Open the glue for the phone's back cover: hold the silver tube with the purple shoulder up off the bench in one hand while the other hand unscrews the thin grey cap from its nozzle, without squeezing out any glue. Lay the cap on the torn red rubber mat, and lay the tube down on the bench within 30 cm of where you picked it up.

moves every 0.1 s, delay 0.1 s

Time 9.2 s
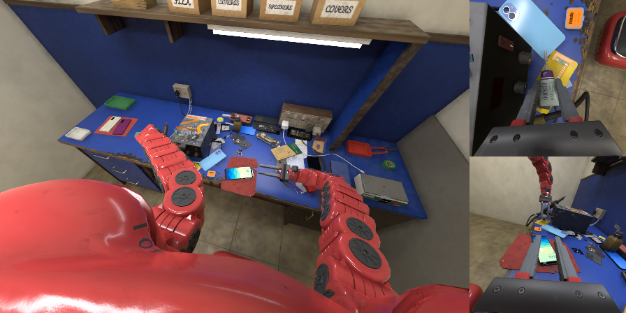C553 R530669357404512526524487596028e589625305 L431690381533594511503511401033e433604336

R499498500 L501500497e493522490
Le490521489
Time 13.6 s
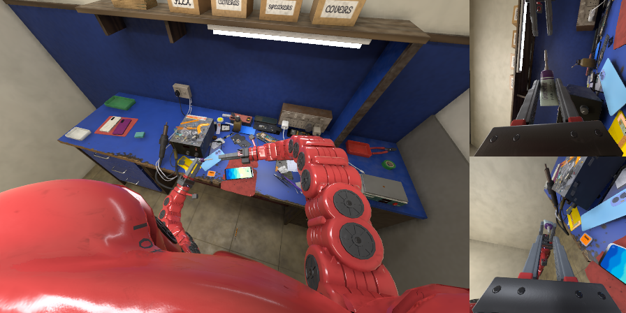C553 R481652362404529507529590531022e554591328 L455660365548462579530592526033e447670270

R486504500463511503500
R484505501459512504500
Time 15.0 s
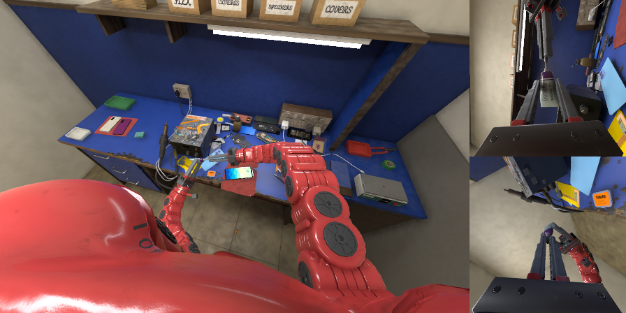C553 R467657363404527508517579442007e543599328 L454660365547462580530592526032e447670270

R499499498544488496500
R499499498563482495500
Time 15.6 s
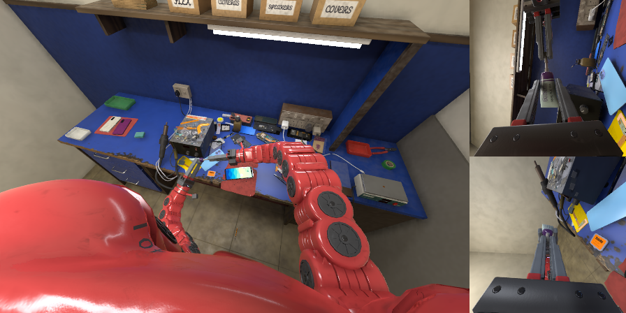C553 R467657363404528508529592525007e543599328 L454660365547462580530592526032e447670270

R500499498572479495500
R500499498572480495500 L501498499
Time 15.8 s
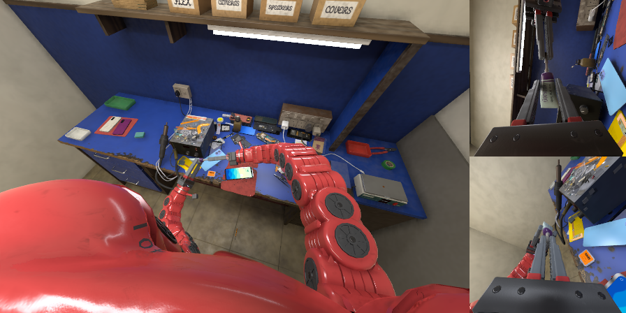C553 R467657363404527508526574562007e545600327 L455661365547462580530592526032e447670270

R500499499572480494500
R500499498571480494500
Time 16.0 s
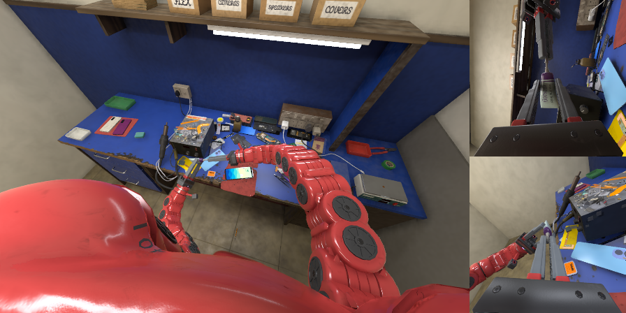C553 R467657363404527508519543588007e546602326 L454661365547462580530592526031e446670270

R500498498571480495500 L501498499
R500498498571480495500
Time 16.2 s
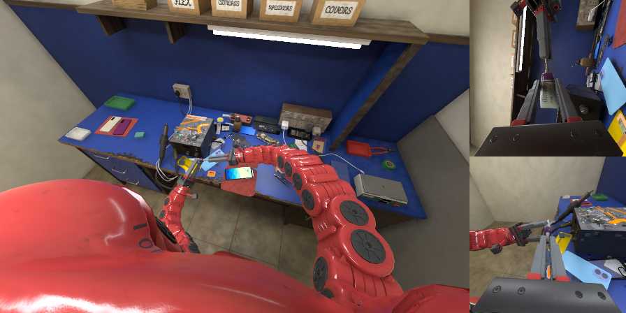C553 R467658363404528507509505599007e548605324 L454661365547462580530592526031e447670270

R500497499572480495500
R500498499572481495500
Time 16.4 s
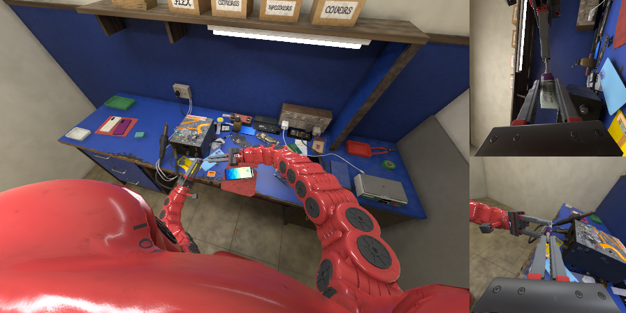C553 R467657363404528507494457590007e550611320 L454660365547462580530592526031e446670270

R501498499572481495500
R501499500571481496500
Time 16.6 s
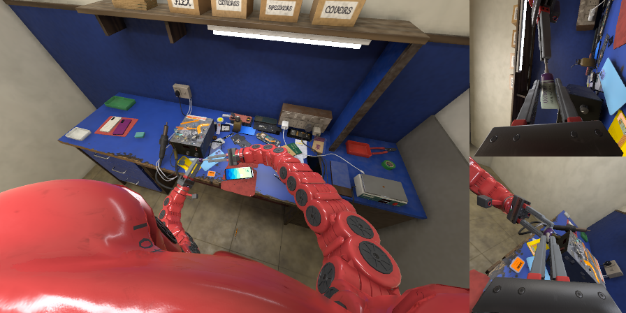C553 R466657363404528507486432572007e551614318 L454660365547462580530592526031e447670270

R502500499571480495500 L500499499
R501502499571480495500
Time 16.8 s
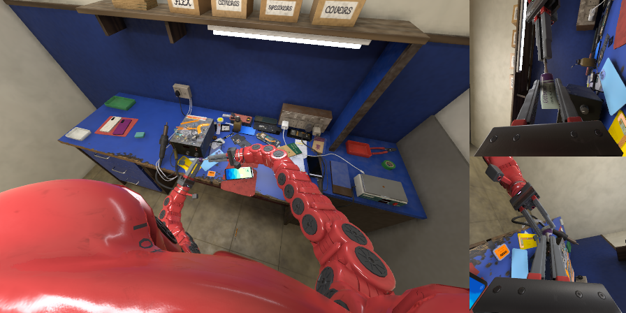C553 R467656364404527508476407529007e548624313 L455660365547463580530592526031e447670270

R501503497571480494500
R501502497571480494500
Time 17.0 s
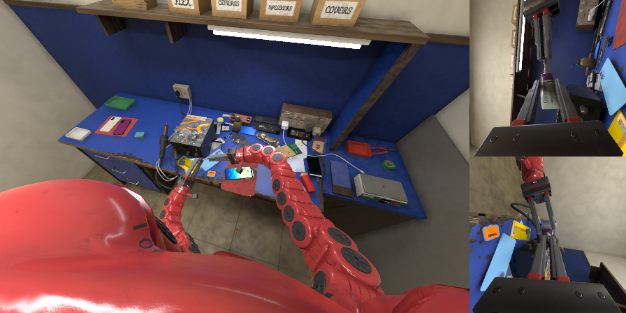C553 R467657364404527508473404499007e546627311 L455661365547463580530592525031e447670270

R501501498571480494500
R501501498571480494500
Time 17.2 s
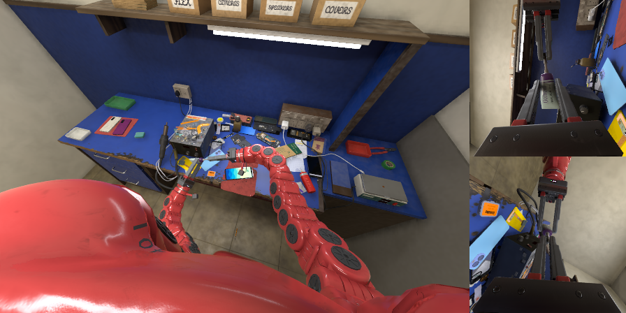C553 R467657363404527508472413459007e544631310 L455660365547463580530592526031e447670270

R501501498571480494500
R501500498572480494500
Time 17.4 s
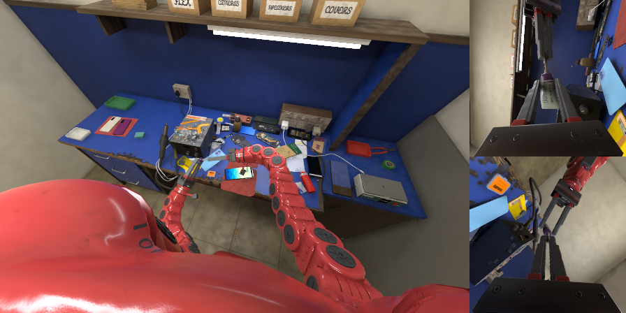C553 R467657363404527508476437426007e544632310 L454661365547463580530592525031e447670270

R501499499572480494500
R501499499572480494500
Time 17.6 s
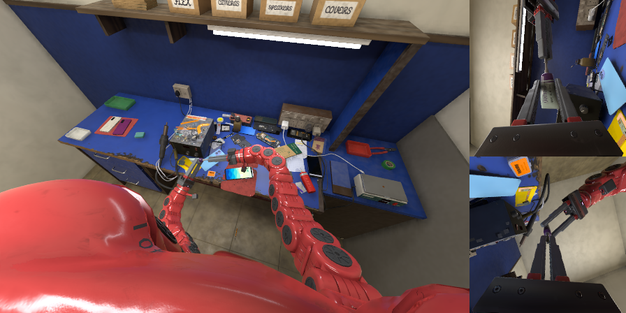C553 R467657363404527508484471406007e544633309 L454661365547463580530592526031e447670270

R501499499568481494500
R501499499550487496500 L500499499
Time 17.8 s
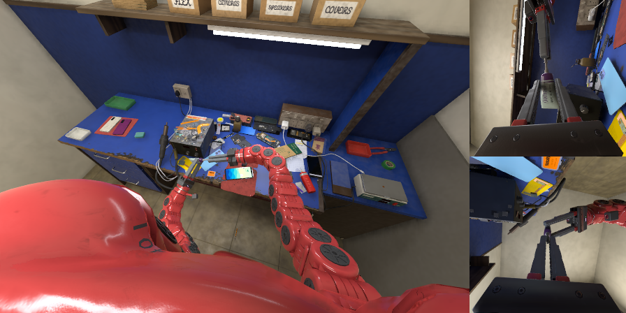C553 R467657363404527508495511401007e543633309 L454661365547463580530592526031e447670270

hold
hold
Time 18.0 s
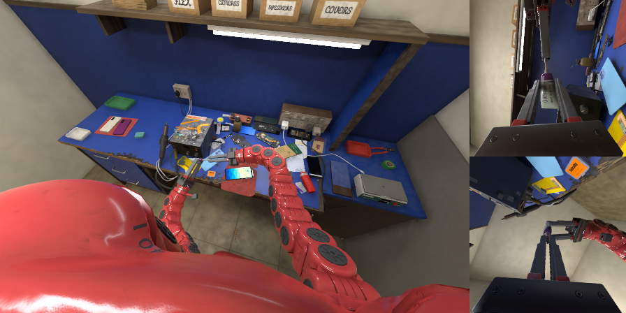C553 R467657363404527508503539408007e543633309 L454661365547462580530592526031e447670270

R500498499503499500500
hold
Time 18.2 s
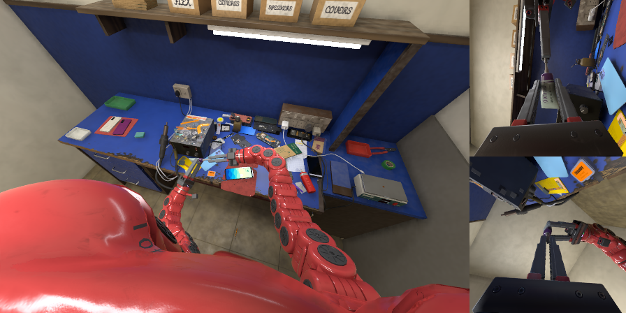C553 R467657363404527508504543410007e543634309 L454661365547462580530592526031e446670271

hold
hold
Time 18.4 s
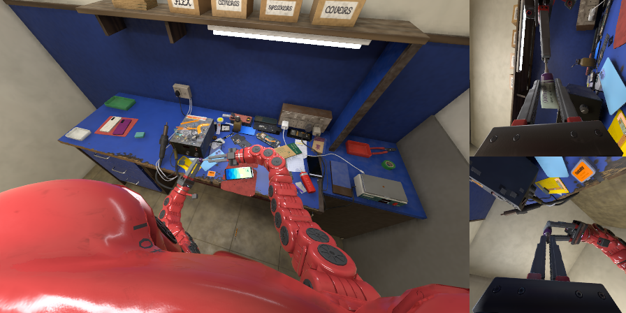C553 R467657363404527508505543410007e543634309 L454661365547462580530592526031e446670271

L501499499500500500513
hold
hold
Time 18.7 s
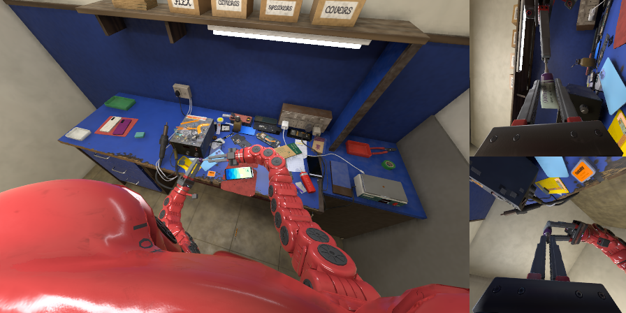C553 R467657363404527508505543410007e543634309 L454661365547462580530592526031e446670271

hold
L500499499497501500500
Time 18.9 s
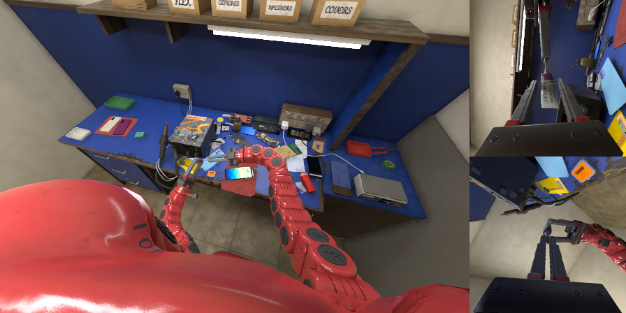C553 R467657363404527508505543410007e543634309 L454661365547462580530592526044e447670271

L500499498491503501500
L500499498485505501500
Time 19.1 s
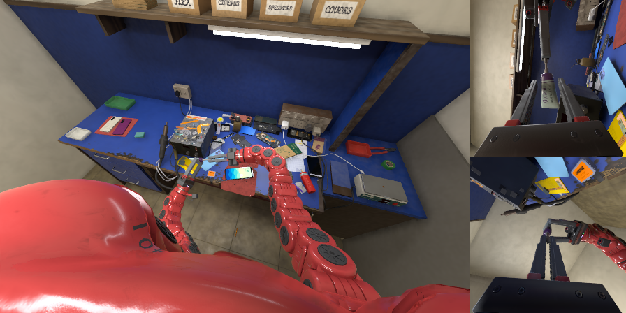C553 R467657363404527508505543410007e543634309 L454661365547463580530592525044e446670270

L501499499481506502500
L501499499480506502500
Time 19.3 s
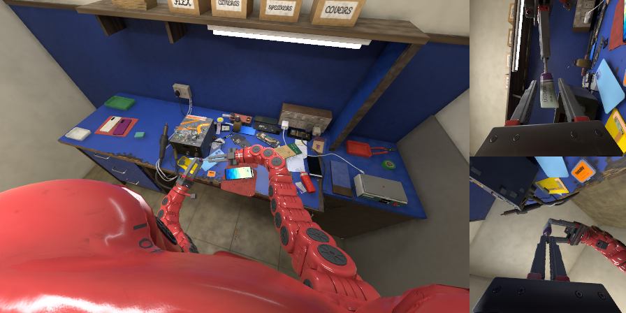C553 R467657363404527508505543410007e543634309 L454661365550469581530594517044e446669269

R501499499 L501499499480505502500
L501499499483504501500
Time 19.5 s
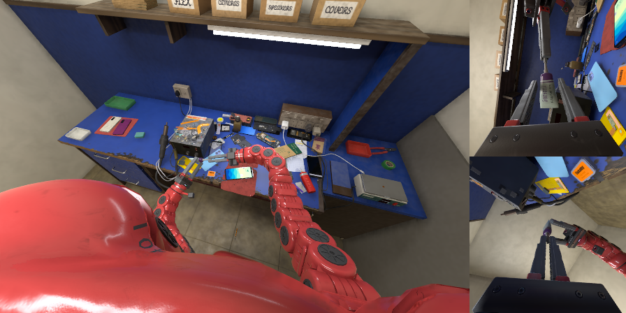C553 R467657363404527508505543410007e543634309 L454661365553479582529596505044e443667267

hold
hold
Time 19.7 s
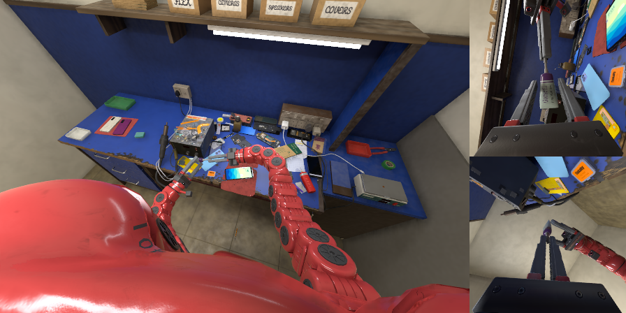C553 R467657363404527508505543410007e543634309 L454661365555489583528596494044e440665265

hold
L501498499500500500497
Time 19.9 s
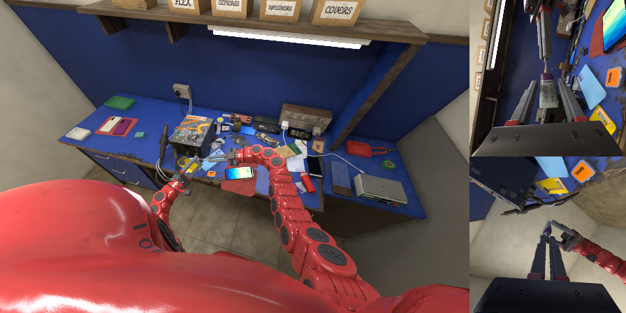C553 R467657363404527508505543410007e543634309 L454661365556492583528595490044e439664264

L501498499500500500496
hold
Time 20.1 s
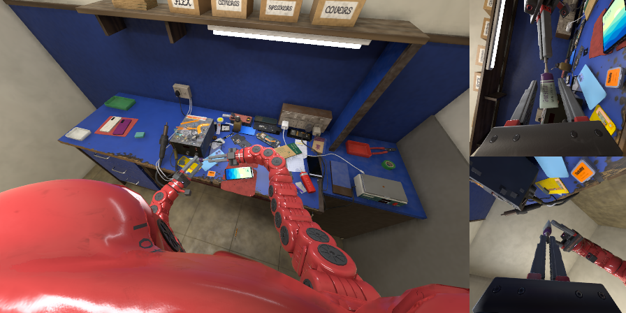C553 R467657363404527508505543410007e543634309 L454661365556492583528595490044e439664264

L500499499500501500497
hold
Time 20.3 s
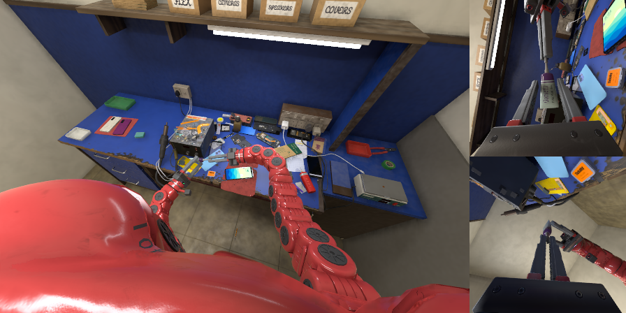C553 R467657363404527508505543410007e543634309 L455661365556492583528595490040e439664264

L500499499501500500497
hold
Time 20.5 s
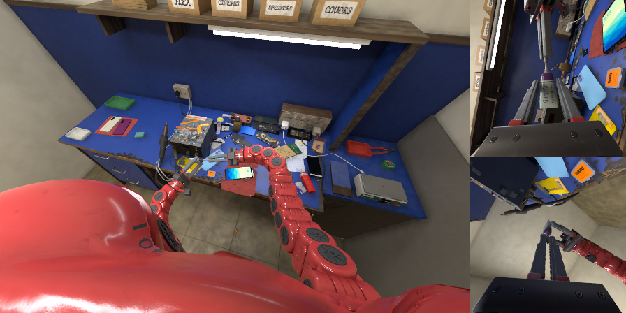C553 R467657363404527508505543410007e543634309 L454661365556492582528595489037e439664265

L501498499500500500497
hold
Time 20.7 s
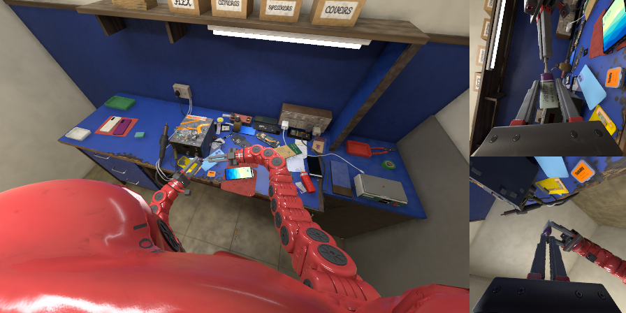C553 R467657363404527508505543410007e543634309 L455661365556492582528595490034e439665265

hold
hold
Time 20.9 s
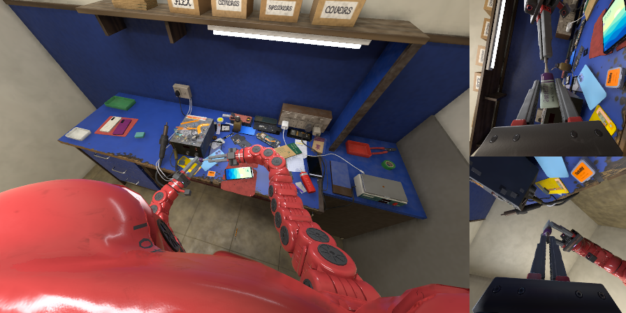C553 R467657363404527508505543410007e543634309 L454661365556492582528595490032e439664265

hold
R500498499522494498500 L500499498493502501500e487494498
R500498499544488497500 L500500498486504502500
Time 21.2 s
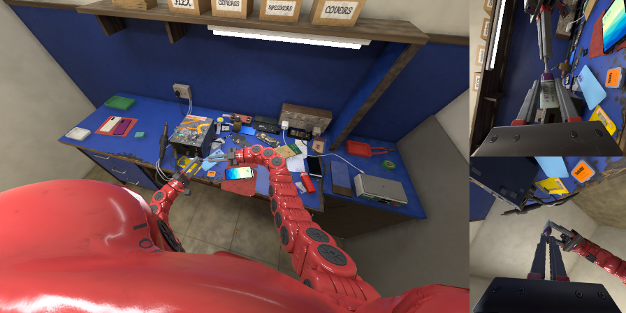C553 R467657363404527508505543410007e543634309 L455661365556492582528595489032e439664265

R500498499562482495500 L500500498479506502500
R501498499565482495500 L500500499478506502500
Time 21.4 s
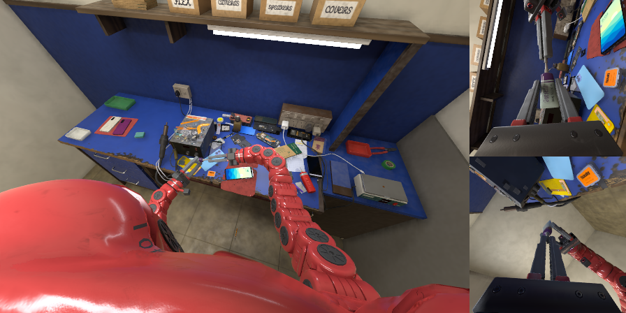C553 R467657363404527508510558419007e543634309 L454661365558498582527595483032e436663264

R504497498548486496500 L500498500484504501500
R507497498528492498500
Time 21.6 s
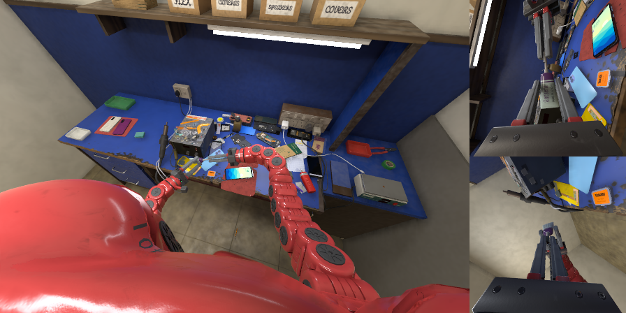C553 R467657363404527508519583447007e543634309 L454661365561509579525592470032e430659264

R507497498 L501499499
hold
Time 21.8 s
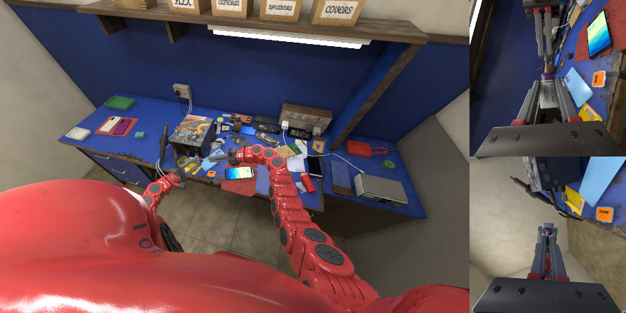C553 R468657363404527508524591467007e544634309 L454661365562515577524590464032e427657265

hold
hold
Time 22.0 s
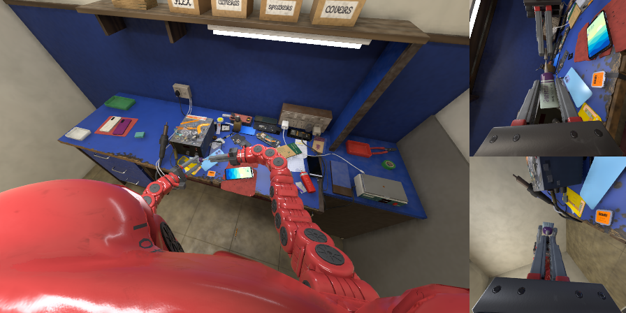C553 R469656363404527508524592470007e544634309 L454661365562515577524590463032e427656265

hold
R511496498 L496500499
R522495498501501498500 L493501500499500500500
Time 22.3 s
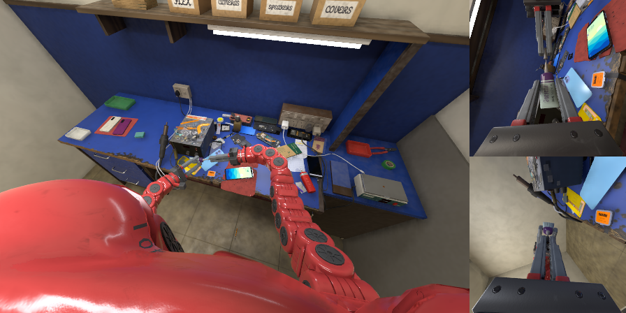C553 R469656363404527508524592470007e545634309 L455661365562515577524590463032e427657265

R531499501507503491500 L495504502493496499500
R533507505515505482500 L501506504487492497500
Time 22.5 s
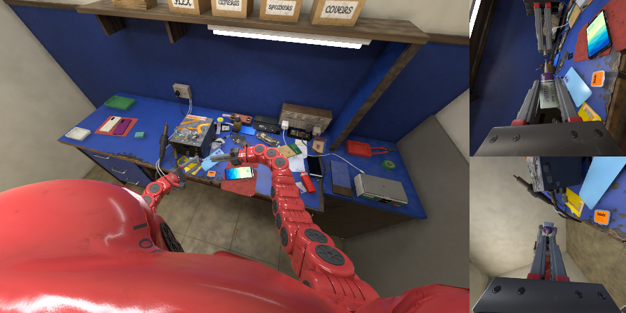C553 R471656363404528508524592470007e546634308 L454662365562515577524590463032e427657265

R529516508521506474500 L509507505482488496500
R525522510524507470500 L513507505479487496500e489477495
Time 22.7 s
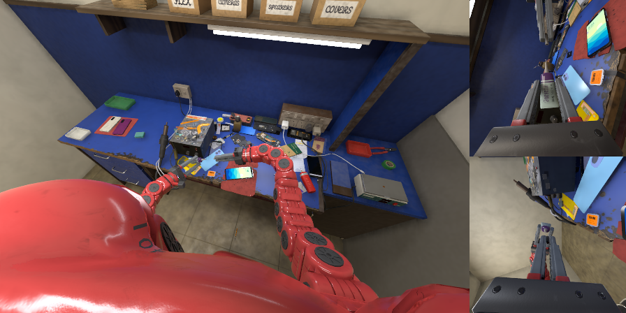C553 R477656364407534513531592475007e548635306 L453663366560519578527587459032e426655265

R523523513526508467500 L516506506479486496500e484469500
R523525514527509466500 L517506506479486495500
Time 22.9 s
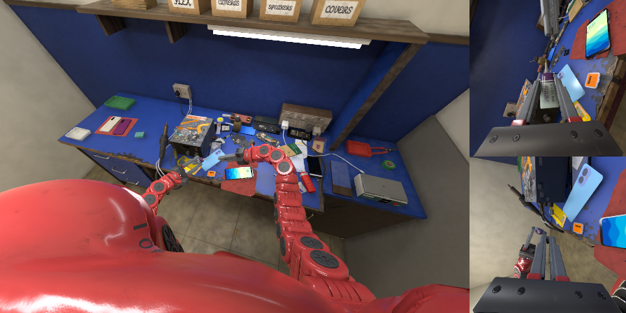C553 R481660366414547521544588485007e547636302 L455664367555527579532581451032e425652264

R523524515528509466500 L519505506479486495500
R525523516528509466500 L520505504479486494500e494472520
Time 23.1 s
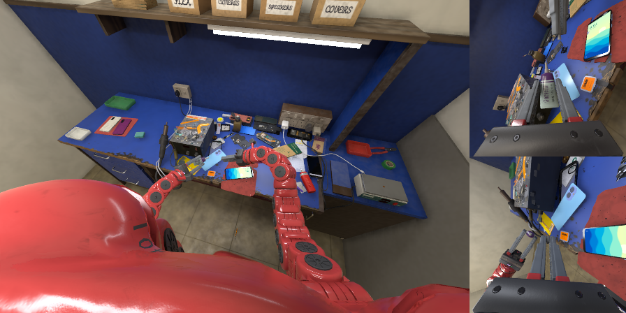C553 R485664368425558533560580495007e545637298 L457666369549536579537574444032e422647264

R527525516528509466500 L521504504479486495500e504482525
R530525517528509465500 L518505504479486494500
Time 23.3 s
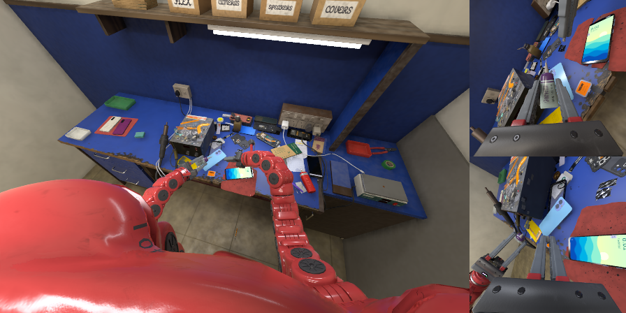C553 R489668371439565545574568503007e543639294 L460667369544544578544566438032e420641267

R533527517529509465500 L517505505478485495500
R536526519529509465500 L515506505478485495500e526505536
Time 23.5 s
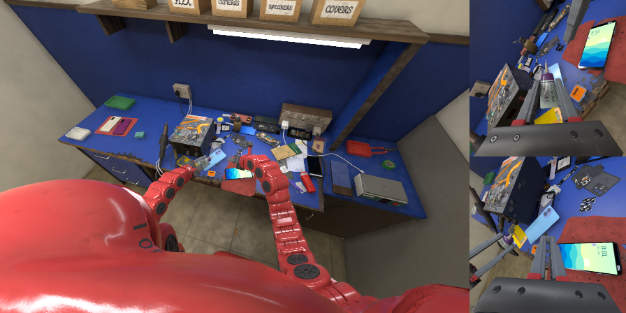C553 R494672373454568558585552507007e542641289 L464668370540552576550557435032e421639271

R537529519528509466500 L516506505477485495500
R534528519526508469500 L517506505478485495500
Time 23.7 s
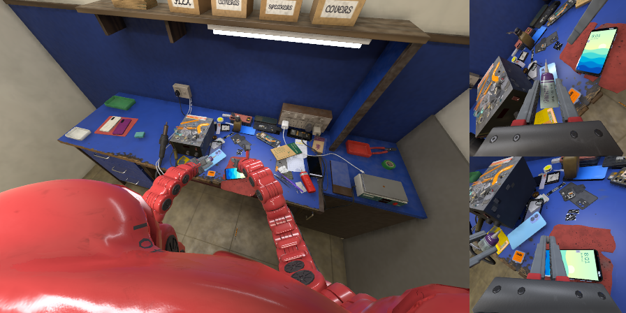C553 R499677377470565570594533509007e541644285 L466669371535560572557547433032e425640276

R524528517520505476500 L520507505478486495500
R515528515513503485500 L521510507477486495500
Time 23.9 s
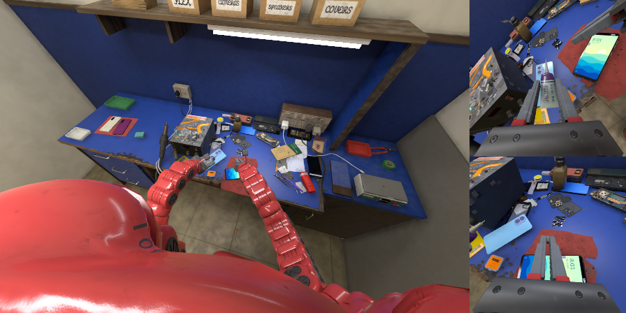C553 R505682380485559580599515508007e539648282 L469670372532567567564537433032e429641283

R506525513507501492500 L523512510478486495500
R502524510 L525515513477487496500
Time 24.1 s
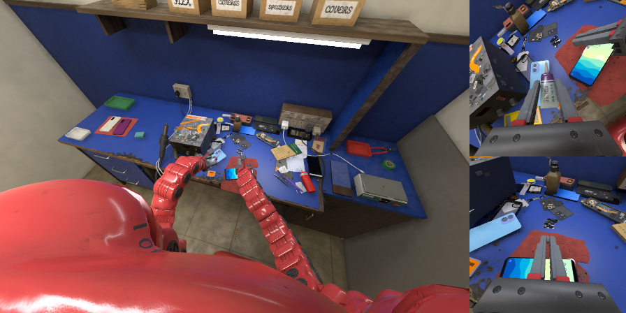C553 R508687384493551585600502507007e535651281 L473673374528576559572524435032e437640293

R501522505 L525518515478487496500
R499516501 L525517516480488496500
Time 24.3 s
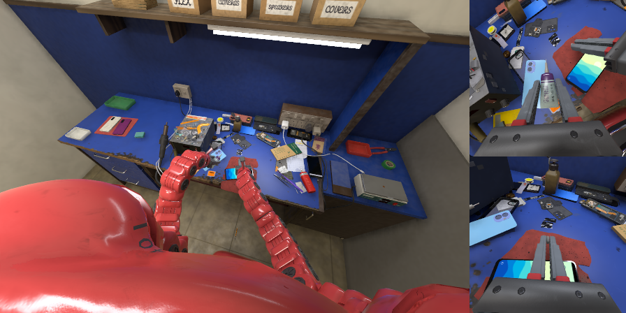C553 R509690385494550586600500507007e534652281 L475675375527580553576517437032e440640297

R500511499 L519512511486491498500
hold
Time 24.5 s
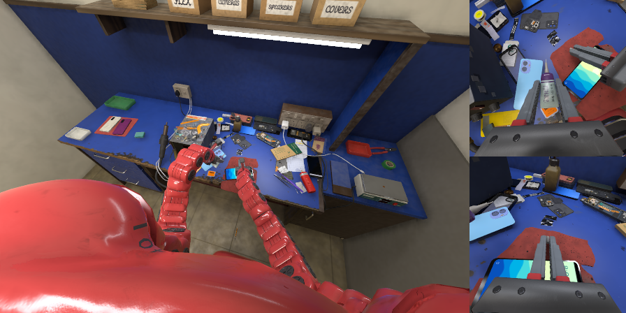C553 R508694386494550586600500507007e533653281 L479678378525586545580507441032e445638305

hold
R500498499
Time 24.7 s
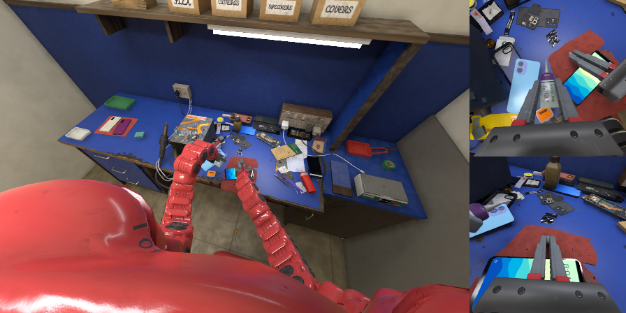C553 R508695386494550586600500507007e532653281 L482680380525588540583503444032e449637309

hold
hold
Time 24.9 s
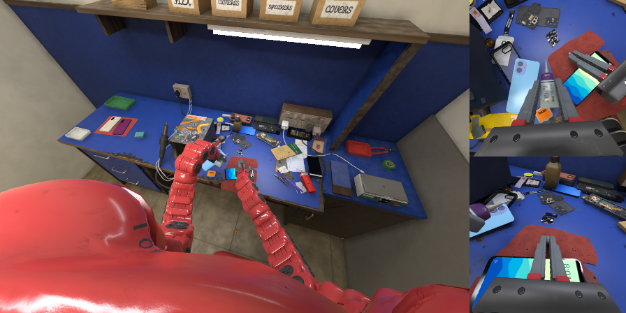C553 R508695386494550586600500507007e532653281 L482680380524588540583503444032e449637310

hold
hold
R501499500
